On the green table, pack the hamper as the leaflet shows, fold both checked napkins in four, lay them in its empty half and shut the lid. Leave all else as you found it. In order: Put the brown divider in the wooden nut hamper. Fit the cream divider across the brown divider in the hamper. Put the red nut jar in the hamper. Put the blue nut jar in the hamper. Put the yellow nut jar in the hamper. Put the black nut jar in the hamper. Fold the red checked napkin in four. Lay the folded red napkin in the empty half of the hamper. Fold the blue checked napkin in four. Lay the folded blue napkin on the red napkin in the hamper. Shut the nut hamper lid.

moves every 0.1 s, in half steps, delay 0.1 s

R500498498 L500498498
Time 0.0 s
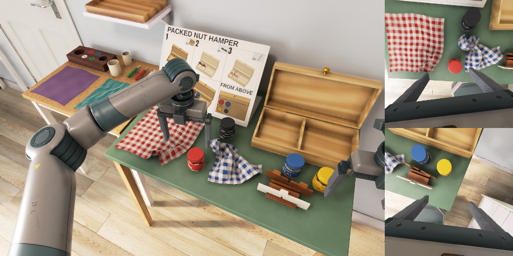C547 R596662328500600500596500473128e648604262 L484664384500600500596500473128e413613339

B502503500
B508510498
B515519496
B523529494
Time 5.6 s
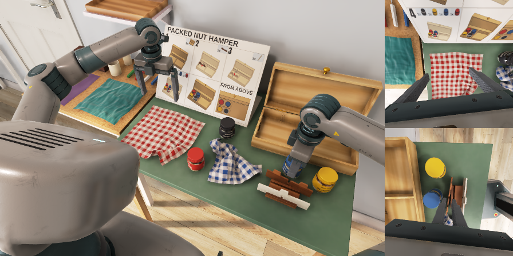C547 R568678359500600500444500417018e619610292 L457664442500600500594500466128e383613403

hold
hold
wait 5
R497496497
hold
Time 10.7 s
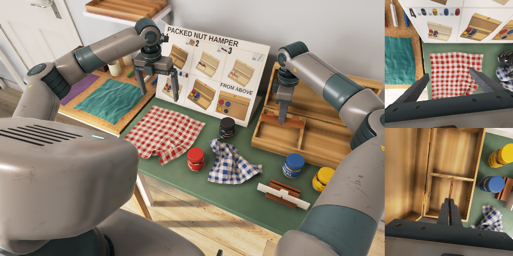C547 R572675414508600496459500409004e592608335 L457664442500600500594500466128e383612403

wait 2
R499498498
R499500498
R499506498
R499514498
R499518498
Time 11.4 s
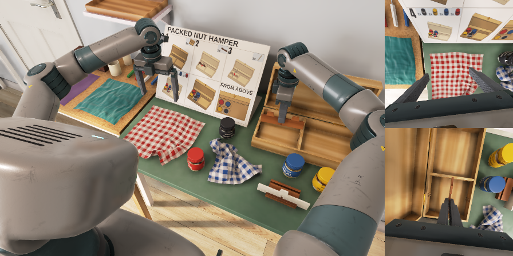C547 R572676414508600496459500409004e592608335 L457664442500600500594500467128e383612403

R497516499
R497514499503500501500
R496510499
R497510499503500503500
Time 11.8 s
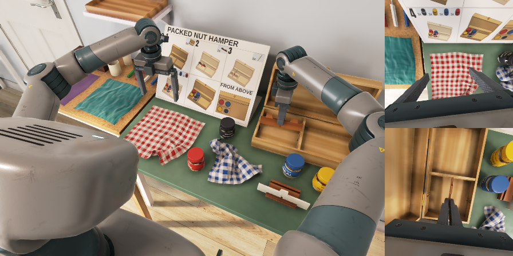C547 R572679415508600496459500409004e592609335 L457664442500600500594500466128e383612403

R497508499504500505500
R499510498502500508500
R499510498502500508500
R499510496502500508500
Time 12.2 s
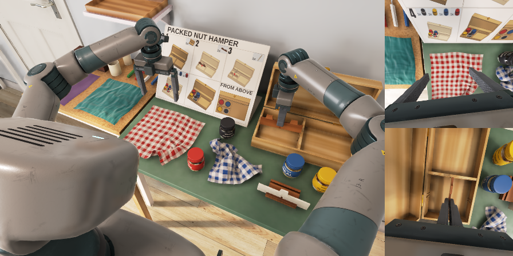C547 R572681414505600498459500409004e593611334 L457664442500600500594500466128e383612403

R501510496504500507500
R501510496504500507500
R501514497
R501522497
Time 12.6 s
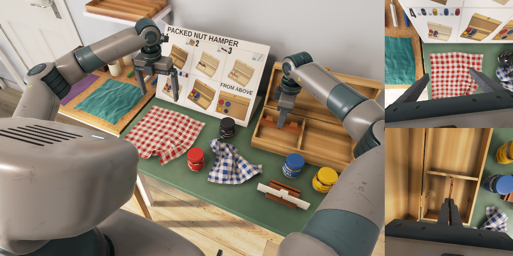C547 R572683414501600500459500409004e595613332 L457664442500600500594500466128e383613403

R501530497
R499532498
R499530498
R499524498
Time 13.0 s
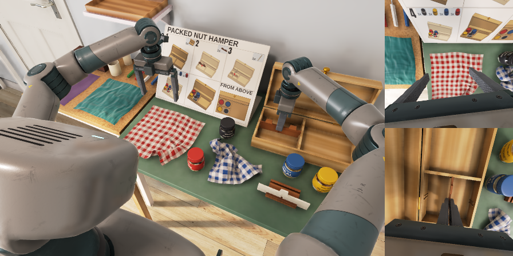C547 R572688414500600500459500409004e595615332 L457664442500600500594500467128e383613403

R499520498
hold
R499506498
hold
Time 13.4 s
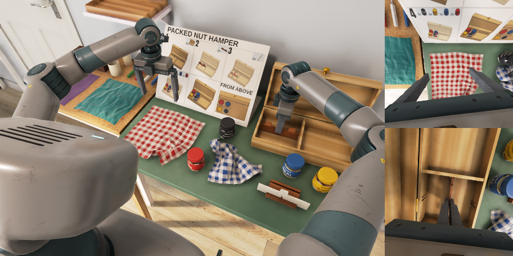C547 R572691414501600500459500409004e595617332 L457664442500600500594500466128e383612403

hold
R499502498500500500521
hold
hold
hold
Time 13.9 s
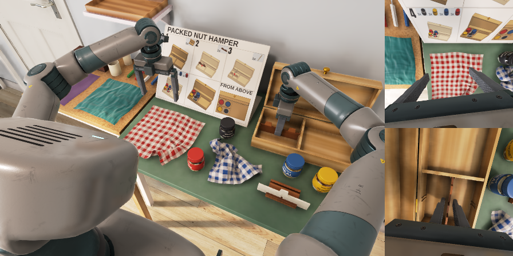C547 R572691414500600500459500409025e595617332 L457664442500600500594500466128e383613403

R499486496
R499468496
R498438494
R499404490
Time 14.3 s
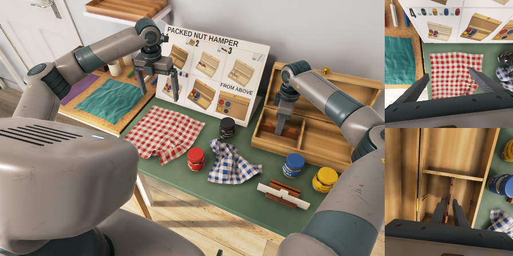C547 R572689414501600500459500409025e595617332 L457664442500600500594500466128e383612403

R495396464
R486410425500502500500
R480440387500504500500
R476468361
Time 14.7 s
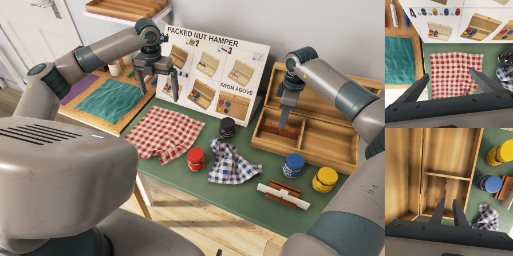C547 R571674408501600501459501409025e598609329 L457664442500600500594500466128e383612403

R472486349499506503500
R471496345
R470500344499506503500e556500406
R470500344
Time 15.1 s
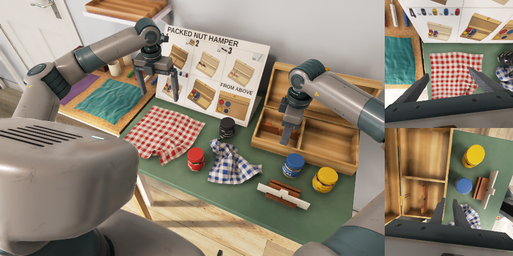C547 R567672385501600501456501410025e609609314 L457664442500600500594500466128e383613403

R470500342498504501500
R470498342498504501500
R471504354496504501500
R474514374496504501500
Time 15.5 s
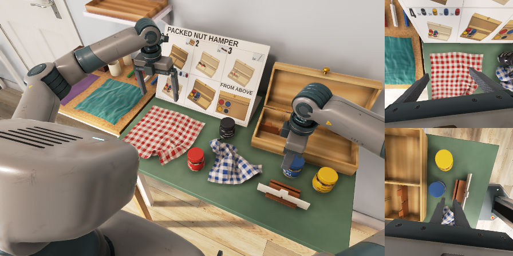C547 R562672361501600502454502411025e617608298 L457664442500600500594500466128e383613403

R480526408
R488538443498502501500
R493536471
R496526489
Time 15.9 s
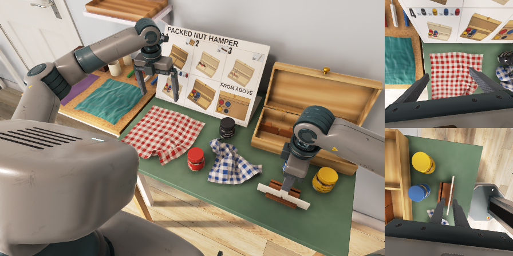C547 R559676347501600501453501412025e620610289 L457664442500600500594500466128e383613403

hold
hold
hold
hold
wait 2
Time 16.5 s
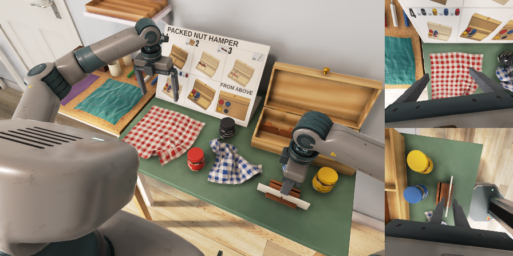C547 R559678347500600500453501412025e620612288 L457664442500600500594500466128e383613403

R499514498e499504503
R499530498e500512500
R499544498e500516500
R497544499501500502500
R497532499
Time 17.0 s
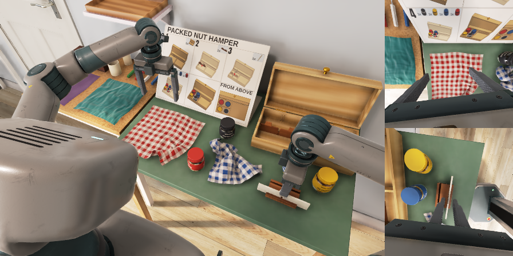C547 R559682346500600500453500412025e620613288 L457664442500600500594500467128e383612403

hold
hold
R499500498
hold
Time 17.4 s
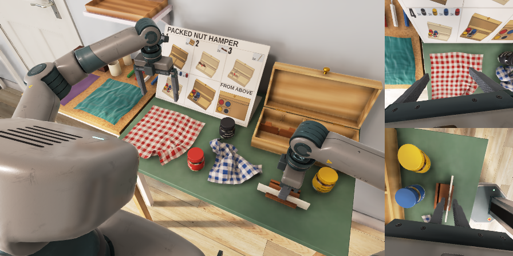C547 R559686346500600500453500412025e620615287 L457664442500600500594500466128e383613403

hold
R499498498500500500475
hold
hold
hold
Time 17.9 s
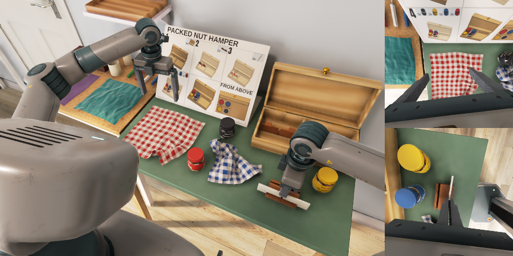C547 R559686346500600500453500412004e621615287 L457664442500600500594500466128e383613403

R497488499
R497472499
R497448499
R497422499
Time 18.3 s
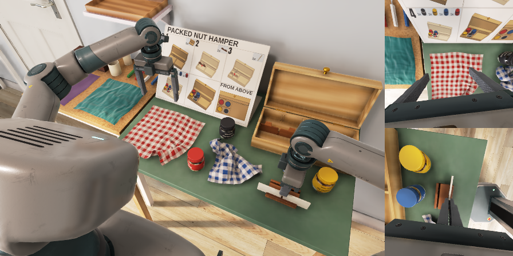C547 R559684346500600500453500412004e621615287 L457664442500600500594500466128e383613403

R500404506500498500500
R503392516499494498500
R505404530499484498500
R507430542499470498500e488464535
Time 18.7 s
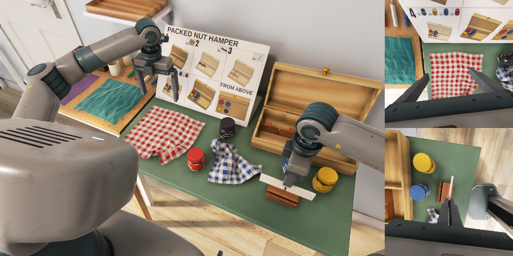C547 R560670348500600501454500411004e621609288 L457664442500600500594500466128e383613403

R508460550499460498500
R509480560501452497500
R511492566501450497500
R512496570503448497500
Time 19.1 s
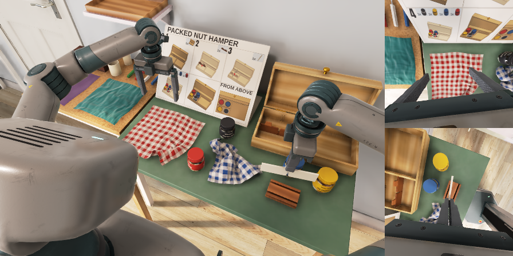C547 R561663356500600500474500403004e619604293 L457664442500600500594500466128e383613403

R512498570503448497500
R513498572503448495500
R512498570501450496500
R513498572501450496500
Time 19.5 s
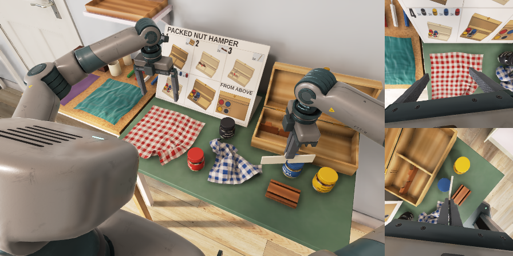C547 R563663368502600501502501400004e616605300 L457664442500600500594500466128e383613403

R513498572501450497500
R513498572503448497500
R511498572503448497500
R513498572503448497500e478496541
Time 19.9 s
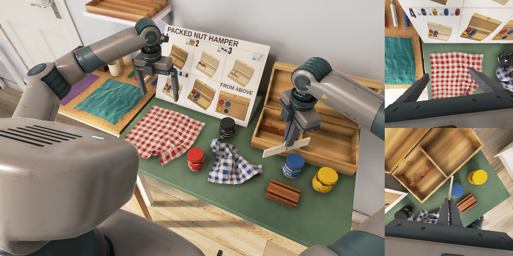C547 R566663379503600502530501404004e613605308 L457664442500600500594500466128e383613403

R513498572503450497500
R512498570503450497500
R510498570503450497500
R513498572503448497500
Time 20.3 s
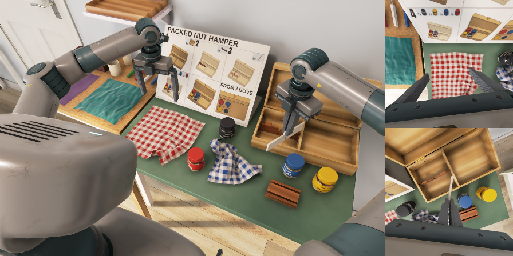C547 R568663391503600504555501416004e609604314 L457664442500600500594500467128e383612403

R513498572501448496500
R513498572501448496500
R512498570503450495500
R512498568503450497500
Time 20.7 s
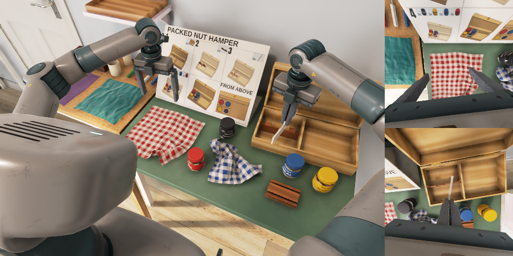C547 R570663402503600505576501435004e604604321 L457664442500600500594500466128e383612403

R508504558503454497500
R507512548501462497500
R504522532501474497500
R504530520
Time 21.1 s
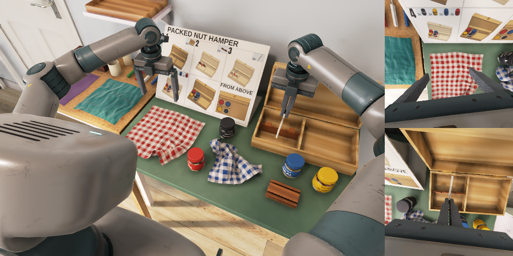C547 R571665412503600506589500455004e600604327 L457664442500600500594500466128e383612403

R501530510502494499500
R501520504
hold
hold
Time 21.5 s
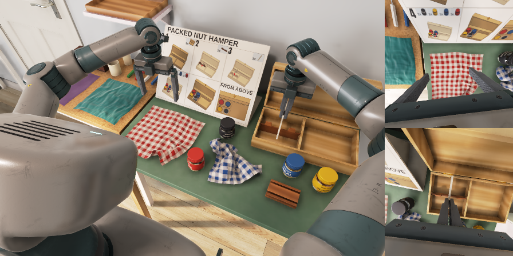C547 R572669414503600507591500459004e598607329 L457664442500600500594500466128e383612403

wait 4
R499508498
R499518496
R499524496
R497524497
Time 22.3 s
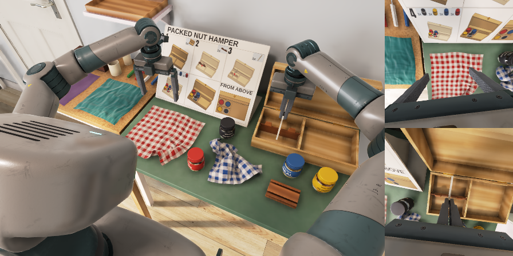C547 R572670414503600507591500459004e598607329 L457664442500600500594500467128e383612403

R497520497
R498516494
R498512494498500501500
R499508496
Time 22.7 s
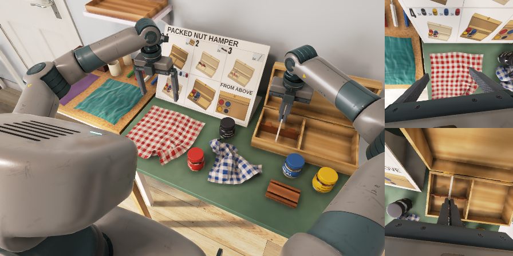C547 R571674414503600507591500459004e598609328 L457664442500600500594500466128e383612403

R499508498494500502500
R499508498493500504500
R499510498493500504500
R499510498493500504500
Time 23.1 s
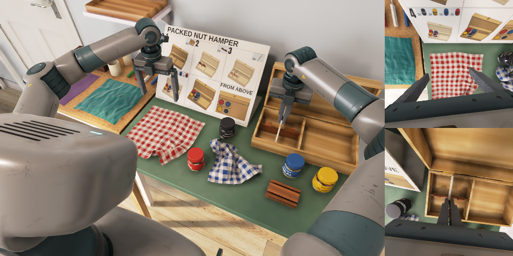C547 R571676414503600505591500459004e598610329 L457664442500600500594500466128e383612403

R499510498494500502500
R500508500494500502500
R500512500494500502500
R500516500
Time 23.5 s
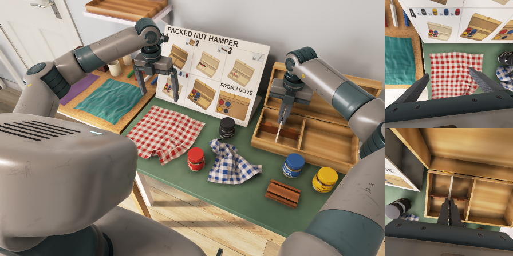C547 R572677414501600502591500459004e596611331 L457664442500600500594500466128e383612403

R500524500496500501500
R499530498
R499532498
R499530498
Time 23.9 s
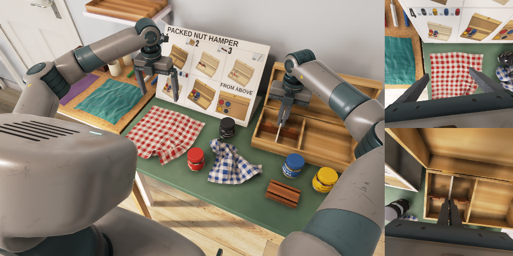C547 R572681414500600499591500459004e595613332 L457664442500600500594500466128e383612403

R499524498
R499518498
R499512498
hold
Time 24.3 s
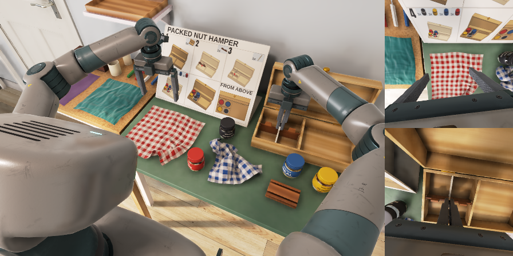C547 R572685414500600499591500459004e595615332 L457664442500600500594500466128e383612403

hold
R499502498500500500521
hold
hold
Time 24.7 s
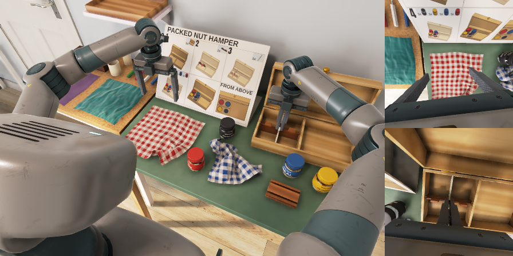C547 R572686414500600499591500459016e595615332 L457664442500600500594500466128e383612403

hold
R499494496
R499478498
R497458497
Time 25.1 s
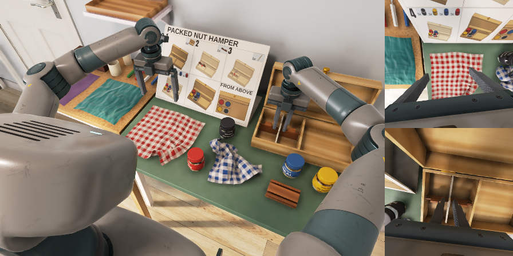C547 R572687414500600499591500459025e595616332 L457664442500600500594500466128e383612403

R485430492
R465414484
R432424472
R400450459
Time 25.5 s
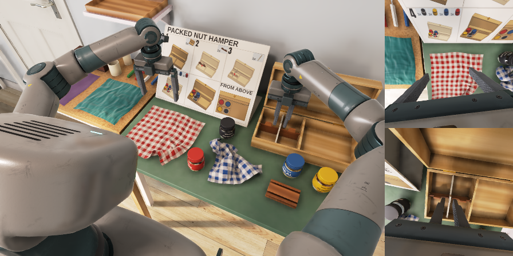C547 R570678413500600499591500459025e595611332 L457664442500600500594500466128e383612403

R379476451
R369490446
R364496443
R361498442
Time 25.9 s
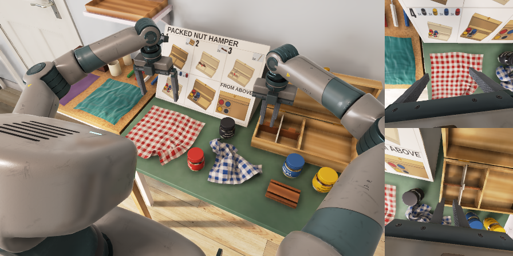C547 R553672407501600500591499459025e594609333 L457664442500600500594500467128e383612403

R361500442501500502500
R364500443
R364500443
R364500443
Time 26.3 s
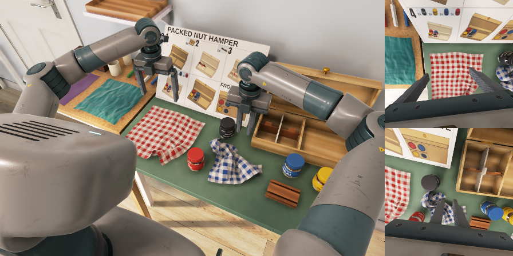C547 R532672398501600500591500459025e590610337 L457664442500600500594500466128e383612403

R361498442
R364498443
R369498446
R380500449
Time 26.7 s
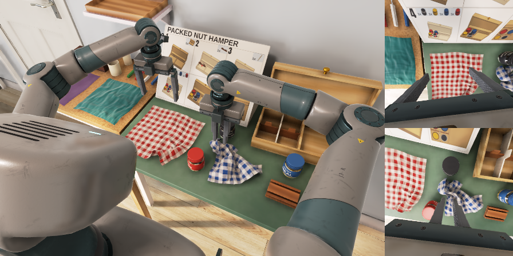C547 R510672390500600500591500459025e581610344 L457664442500600500594500466128e383612403

R402500458
R428500467
R458498480 L501498497
hold
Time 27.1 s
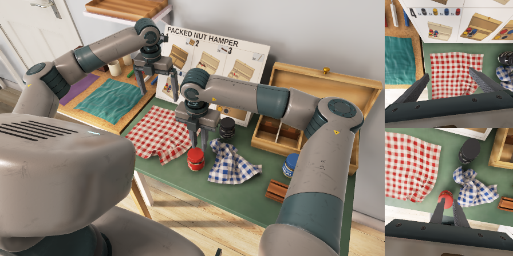C547 R493672383500600500591500459025e571611351 L457664442500600500594500466128e383612403

hold
hold
hold
hold
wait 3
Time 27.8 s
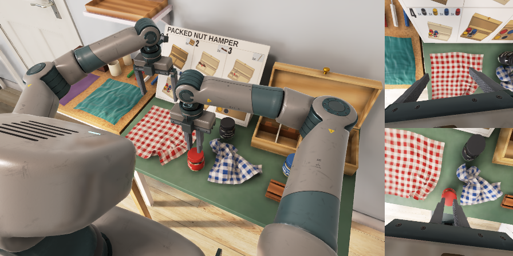C547 R490672382500600500591500459025e569611352 L457664442500600500594500466128e383612403

R503500497
hold
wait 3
R501498496500500500540
R501498496500500500540
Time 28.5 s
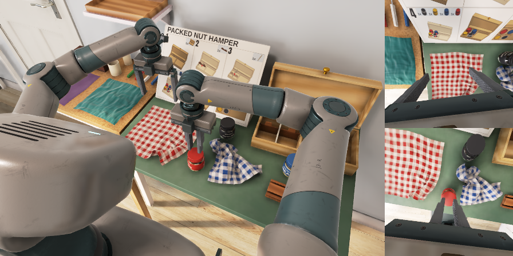C547 R491673382500600500591500459025e570611352 L457664442500600500594500466128e383612403

R501498497500500500535
hold
R501504497
R501516497
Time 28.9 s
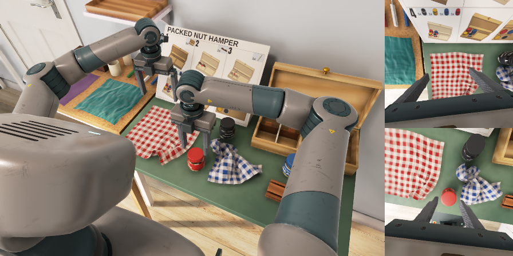C547 R491673382500600500591500459068e570611352 L457664442500600500594500466128e383612403

R501530496502498499500
R501544496
R501546496
R501542497
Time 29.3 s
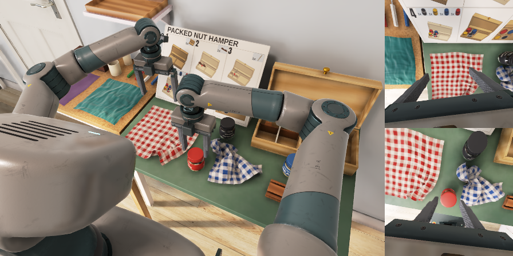C547 R491676382500600500591500459068e570614351 L457664442500600500594500466128e383612403

R501530497
R501518497
hold
hold
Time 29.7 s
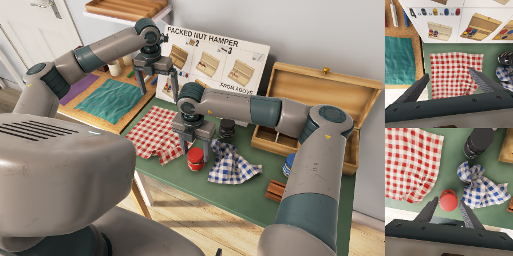C547 R491682382500600500591500459068e570617351 L457664442500600500594500466128e383612403

hold
hold
R501498497500500500460
R501498497500500500460
R501498497500500500460
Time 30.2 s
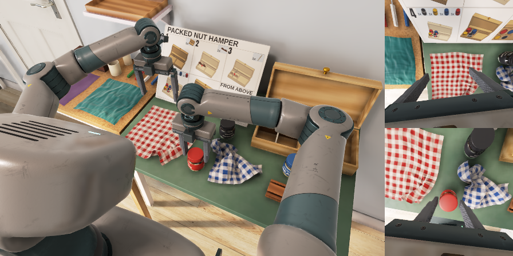C547 R491683382500600500591500459063e570618351 L457664442500600500594500466128e383612403

R501498497500500500490
R499488498500500500490
R499470498500500500490
R499438498e497456505
R501404497
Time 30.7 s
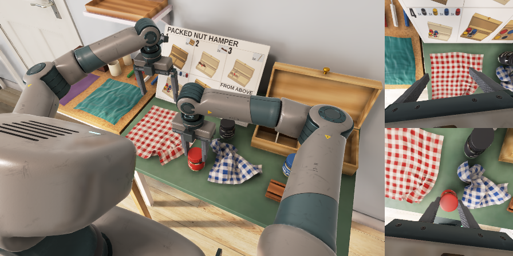C547 R491682382500600500591500459055e570617351 L457664442500600500594500466128e383612403

R511380503
R527372512
R554392531
R588430549
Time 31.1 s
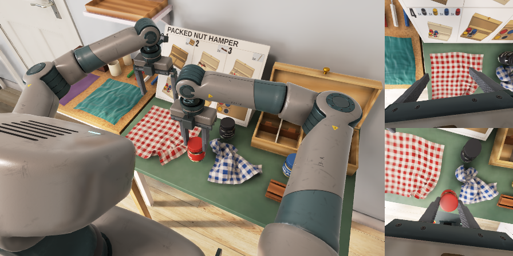C547 R492666382500600500591500460055e570606351 L457664442500600500594500466128e383612403

R613466564
R627486572
R632494575
R632496575
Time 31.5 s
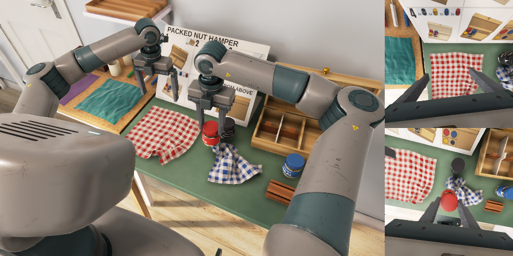C547 R507657392500600500591500460055e578601347 L457664442500600500594500466128e383612403

R632498575
R632498575
R634498576
R634498576
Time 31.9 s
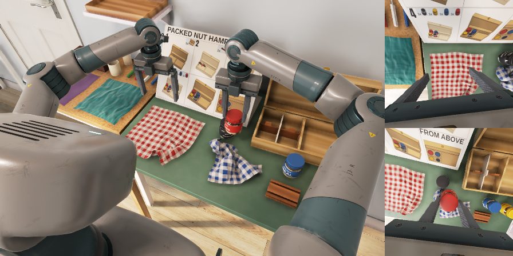C547 R528657404500600500591500460055e584602342 L457664442500600500594500466128e383612403

R634496576
R632496575
R629498574
R622504570
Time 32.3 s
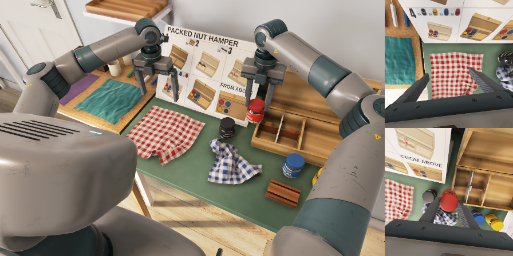C547 R549657416499600499591500460055e586601341 L457664442500600500594500466128e383612403

R601514558
R567526537
R534528520
R513520506
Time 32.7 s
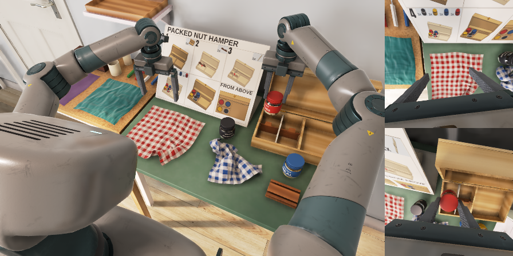C547 R566659426499600499591500459055e583601343 L457664442500600500594500466128e383612403

hold
hold
R499498498
hold
